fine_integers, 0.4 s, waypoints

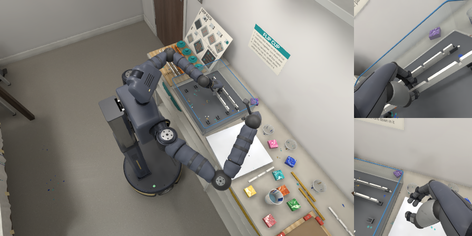R 535 -309 217, -6 46 -89, 99 -11 -12, 18, tips 15 30 124, 23 63 126, 6 63 126, -10 40 66, -21 39 60. L 583 1 59, 10 -1 -99, -99 3 -10, 2, tips 15 -38 124, 23 -55 125, 6 -56 125, -10 -42 56, -22 -42 51. Base. Camera -105 -642 1274, 24 43 -87, 87 -50 0
53544,-30899,21734,-20491,-17890,-3642,1782,1529,3032,12442,2337,6306,12577,597,6321,12553,-956,4006,6613,-2109,3888,5957,58314,136,5902,-21320,22059,-1181,163,1458,-3844,12375,2349,-5453,12530,594,-5560,12462,-1047,-4250,5582,-2199,-4170,5122,0,0,0

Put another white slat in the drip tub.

53532,-30881,21754,-20492,-17892,-3642,1812,1536,3009,12446,2337,6324,12582,596,6339,12560,-963,3999,6656,-2093,3891,5985,58261,40,5524,-21386,21765,-1026,0,1595,-4855,12024,2210,-4797,12279,570,-5158,12278,-1069,-4276,5545,-2129,-4088,5205,0,0,1
